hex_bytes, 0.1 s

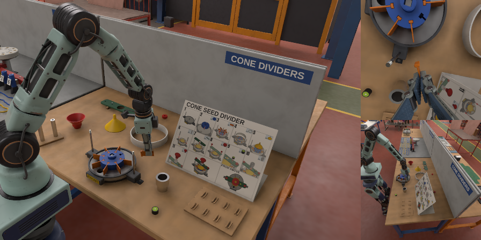R -94 739 972, 9 99 6, 6 -7 100, 2. Base. Camera 1714, 3 52 86, 100 -5 0

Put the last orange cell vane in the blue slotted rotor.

8928687E481180072EFFF800800800
